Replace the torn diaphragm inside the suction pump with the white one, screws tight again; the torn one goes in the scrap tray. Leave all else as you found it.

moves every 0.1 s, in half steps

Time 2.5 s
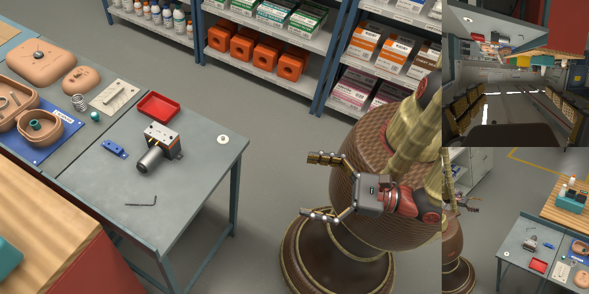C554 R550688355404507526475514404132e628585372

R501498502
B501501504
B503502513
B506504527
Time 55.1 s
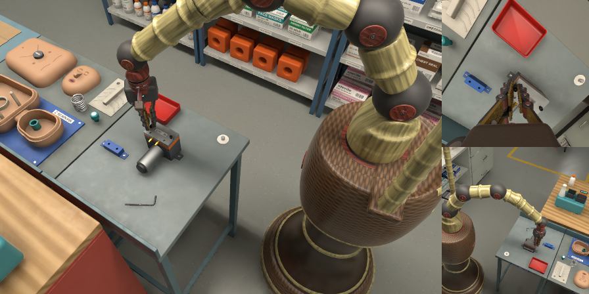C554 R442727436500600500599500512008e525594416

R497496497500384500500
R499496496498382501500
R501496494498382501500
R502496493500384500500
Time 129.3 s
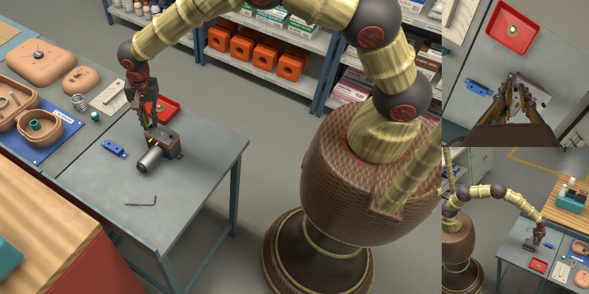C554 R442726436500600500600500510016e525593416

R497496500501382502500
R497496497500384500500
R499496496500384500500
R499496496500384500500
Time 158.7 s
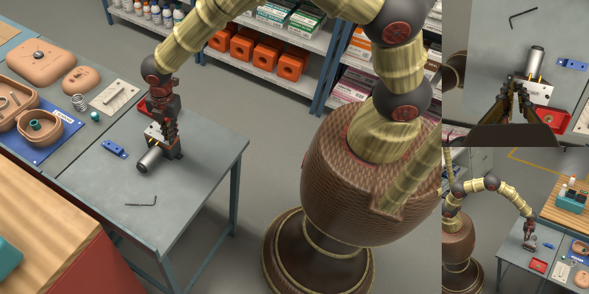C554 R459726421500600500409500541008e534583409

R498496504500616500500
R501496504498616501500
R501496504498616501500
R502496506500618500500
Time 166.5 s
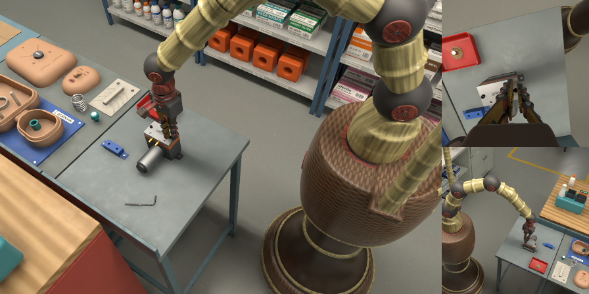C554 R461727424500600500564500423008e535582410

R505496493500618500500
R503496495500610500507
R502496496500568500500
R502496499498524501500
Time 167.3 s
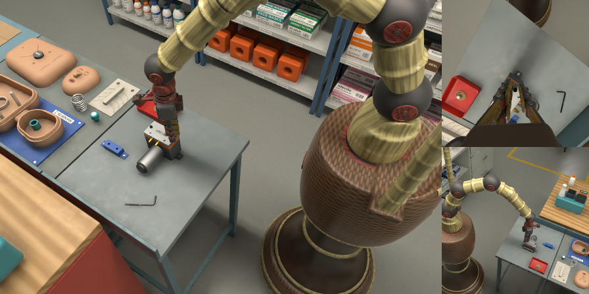C554 R461727423500600500506500400015e535582409

R503496503500452500500
R501496504500408500500
R499496506500388500500
R499496506500384500500
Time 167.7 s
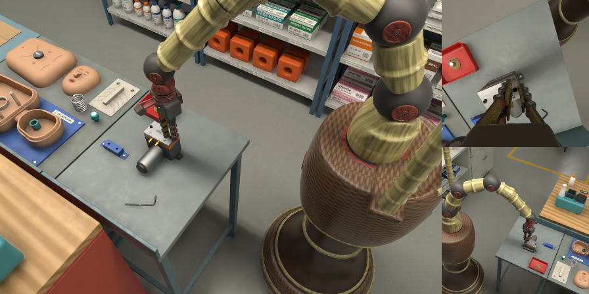C554 R461727423500600500559500419015e535582410

R498496504500382500500
R498496504500382500500
R497496503500382500500
R496496501500384500500
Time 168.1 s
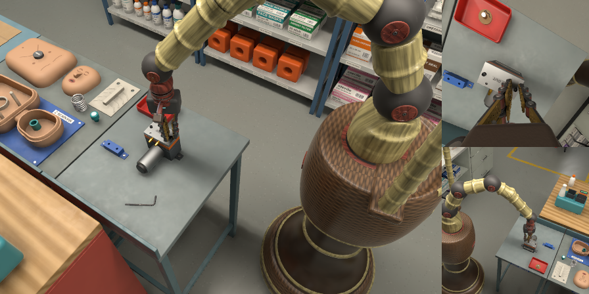C554 R459727424500600500600500504015e534583410

R497496500500384500500
R499498498500384500500
R497498497500384500500
R499496496498382501500
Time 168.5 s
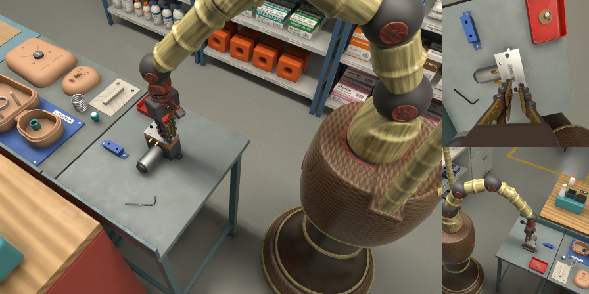C554 R458727423501600500561500579015e533583410

R499496496498382501500
R502496496500384500500
R503496495501384502500
R503496495501384502500
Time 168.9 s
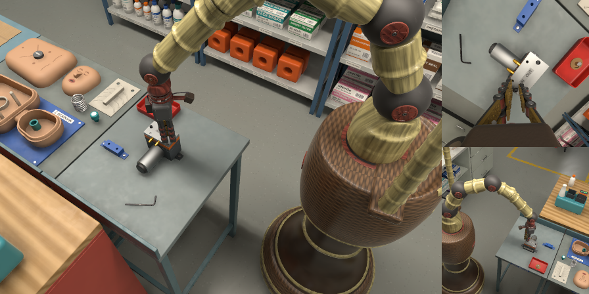C554 R458727422500600500489500599015e533583409

R505498496500384500500
R507496497500382500500
R507496497500382500500
R509496498500384500500
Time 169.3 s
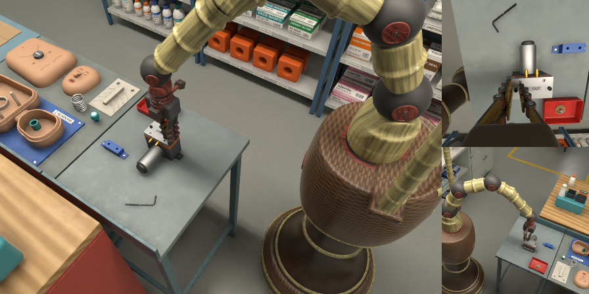C554 R459727421500600500411500546015e534583409

R509496498500384500500
R508496501500384500491
R507496502500384500500
R508498504500390500500
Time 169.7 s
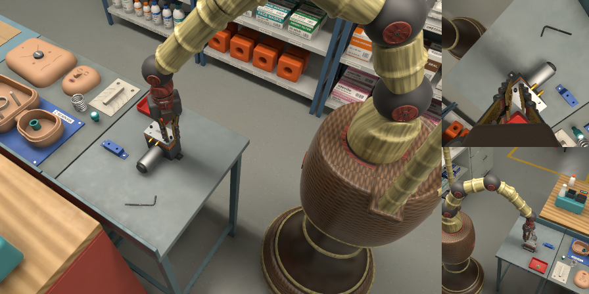C554 R460727421500600500407500463015e534582409

R507496502500430500500
hold
hold
hold
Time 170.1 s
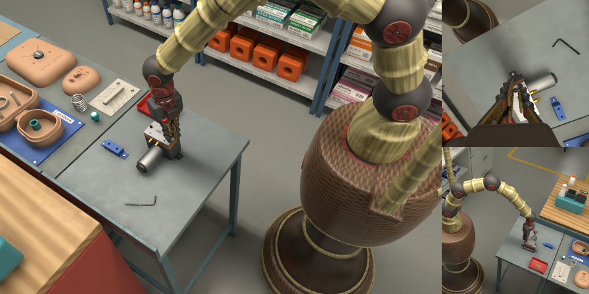C554 R460727421501600500417500445008e534582409

R503496500500500500497
hold
hold
R500496500498548501500
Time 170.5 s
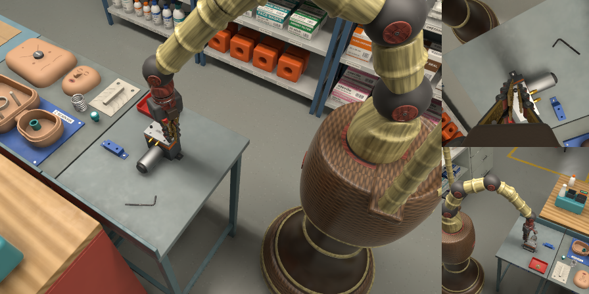C554 R460727421501600500417500444008e534582409

R499496498498598501500
R497496500500616500500
R497496500500616500500
R497496503500616500500
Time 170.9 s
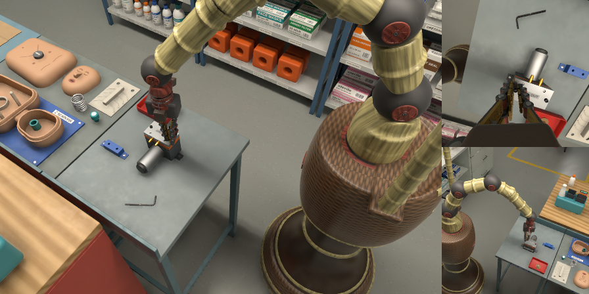C554 R459727421500600500402500519008e534583409

R498496504500618500500
R498496504500618500500
R501496504500616500500
R502496506500616500500
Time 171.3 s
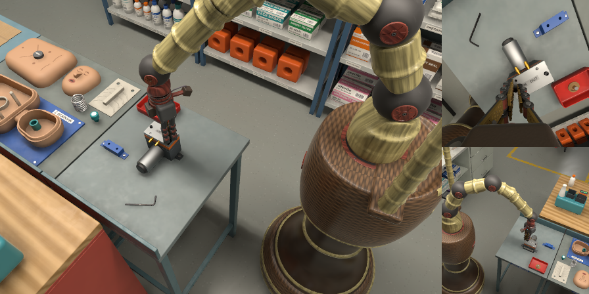C554 R458727422500600500462500592008e533583409

R502496506500618500500
R505496506500618500500
R507496505500616500500
R507496505500616500500
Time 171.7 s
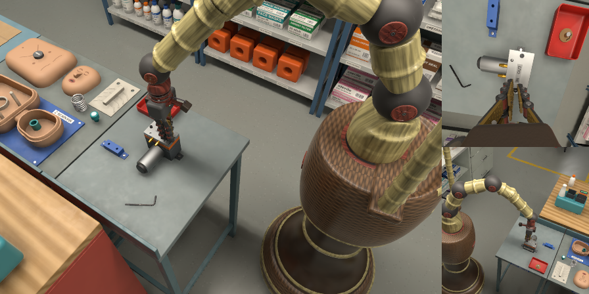C554 R458727423500600500536500593008e533583410

R508496504500618500500
R510496502500618500500
R508496501500616500500
R510496500500616500500
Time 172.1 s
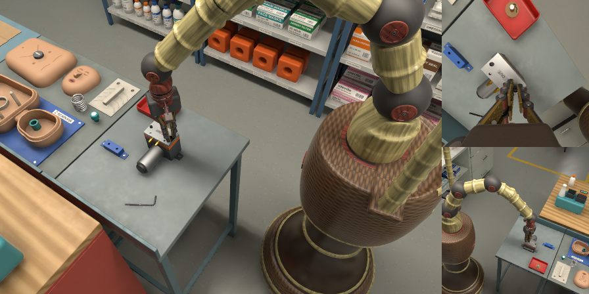C554 R459727424500600500598500521008e534583410

R509496498500616500500
R509496498500616500500
R507496497498616501500
R506496495498618501500
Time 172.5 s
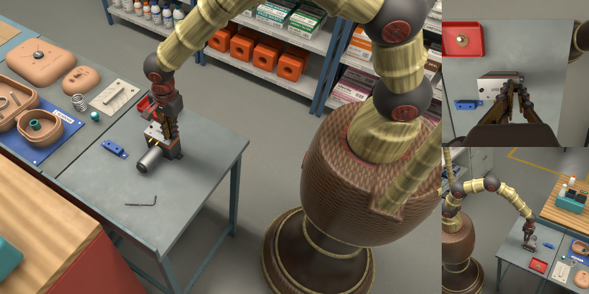C554 R461727424500600500579500439008e534583410

R506496495500618500500
R505496493500616500500
R503496495498608501507
R502496496498568501500
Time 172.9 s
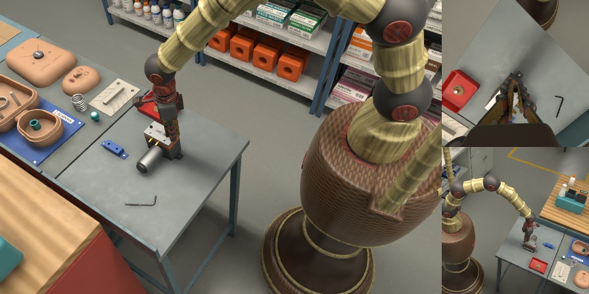C554 R461727423500600500517500401008e535582409

R502494499500524500500
R502494499500504500500
hold
hold
